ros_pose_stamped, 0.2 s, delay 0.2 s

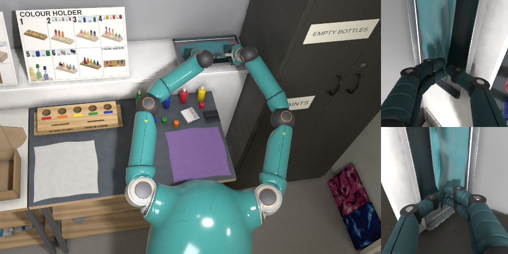R 819 -118 189, 68 17 -72, 70 15 70, 0, tips 0 -8 147, 12 5 148, -12 6 147. L 776 58 186, 68 15 -72, -70 -16 -69, 0, tips 0 9 147, 12 -8 148, -12 -6 147. Base. Camera -498 188 1526, 55 -8 -83, 2 -99 11
right_pose: {position: {x: 0.8192, y: -0.1182, z: 0.1894}, orientation: {x: 0.578, y: 0.724, z: 0.299, w: 0.229}}
right_gripper: {position: 0.0000}
right_thumb: {thumb_x: 0.0000, thumb_y: -0.0081, thumb_z: 0.1466}
right_index: {index_x: 0.0115, index_y: 0.0051, index_z: 0.1476}
right_middle: {middle_x: -0.0115, middle_y: 0.0064, middle_z: 0.1475}
left_pose: {position: {x: 0.7764, y: 0.0583, z: 0.1863}, orientation: {x: -0.723, y: 0.581, z: -0.235, w: 0.292}}
left_gripper: {position: 0.0000}
left_thumb: {thumb_x: 0.0000, thumb_y: 0.0094, thumb_z: 0.1465}
left_index: {index_x: 0.0115, index_y: -0.0078, index_z: 0.1477}
left_middle: {middle_x: -0.0115, middle_y: -0.0056, middle_z: 0.1472}
base: {forward: 0.0000, left: 0.0000, turn_left: 0.000}

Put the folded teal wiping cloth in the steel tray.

right_pose: {position: {x: 0.8224, y: -0.1174, z: 0.1928}, orientation: {x: 0.578, y: 0.724, z: 0.299, w: 0.229}}
right_gripper: {position: 0.0201}
right_thumb: {thumb_x: 0.0000, thumb_y: -0.0199, thumb_z: 0.1455}
right_index: {index_x: 0.0115, index_y: 0.0189, index_z: 0.1466}
right_middle: {middle_x: -0.0115, middle_y: 0.0174, middle_z: 0.1463}
left_pose: {position: {x: 0.7793, y: 0.0587, z: 0.1899}, orientation: {x: -0.723, y: 0.581, z: -0.235, w: 0.291}}
left_gripper: {position: 0.0200}
left_thumb: {thumb_x: 0.0000, thumb_y: 0.0199, thumb_z: 0.1459}
left_index: {index_x: 0.0115, index_y: -0.0187, index_z: 0.1469}
left_middle: {middle_x: -0.0115, middle_y: -0.0177, middle_z: 0.1462}
base: {forward: 0.0002, left: -0.0001, turn_left: 0.000}
